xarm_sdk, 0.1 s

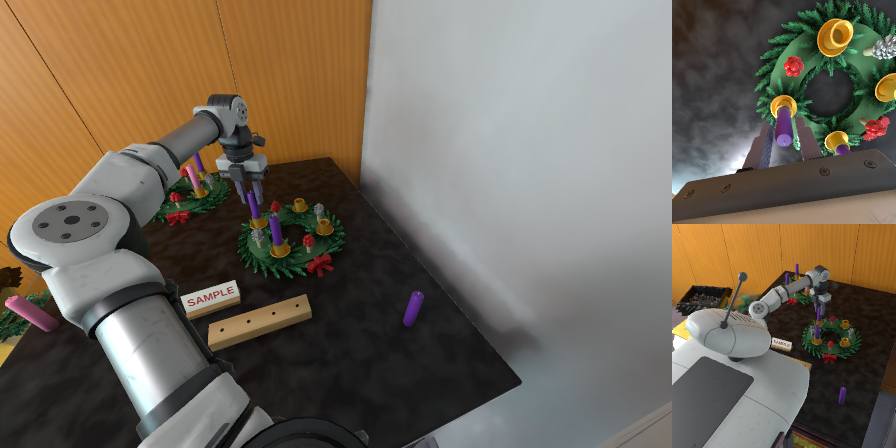R 843 23 131, 0 -1 -100, -40 -91 1, 32. Base. Head -18 38. Camera 252 -27 470, 75 -25 -62, -31 -95 0
arm.set_servo_cartesian([843.0, 23.2, 130.8, 179.6, -0.3, -23.8])
arm.set_gripper_position(248)
base.move(0.0, 0.0, 0.0)
head.move(-18.2, 38.1)

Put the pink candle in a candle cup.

arm.set_servo_cartesian([843.0, 23.2, 142.8, 179.6, -0.3, -23.8])
